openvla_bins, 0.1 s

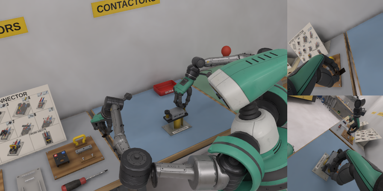R 201 45 1409, 9 86 51, -85 33 -41, 19, tips 13 29 124, 24 63 125, 6 63 126, -10 43 56, -22 41 51. L -169 163 1271, 9 85 51, 76 27 -59, 7, tips 14 -35 124, 24 -58 125, 6 -57 126, -10 -43 56, -22 -42 51. Base. Camera 896, -9 -85 -51

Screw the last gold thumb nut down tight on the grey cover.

127 128 128 128 129 130 54 128 127 128 128 129 129 128 129 127 128 128 128 128 128 128 128 128 128 128 128 128 0 128 128 128 128 128 128 128 128 128 128 128 128 128 128 128 128 128 128
